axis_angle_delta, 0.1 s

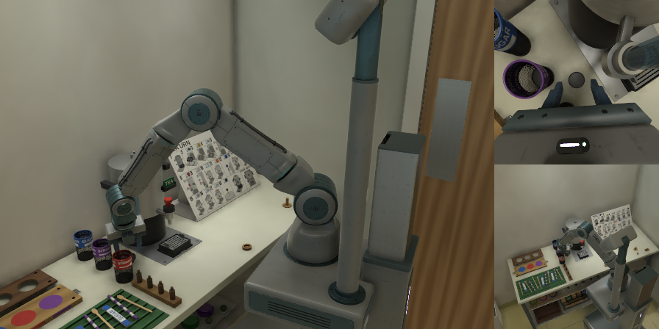R 607 137 53, 22 -27 -94, -64 -76 8, 54. Base. Camera -273 1097 842, 41 -83 -38, -90 -44 -1

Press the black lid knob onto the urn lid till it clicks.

position: 0.0 0.0 -0.1; rotation: 0.47 -0.62 0.63 0.1
base: 0.0 0.0 0.0
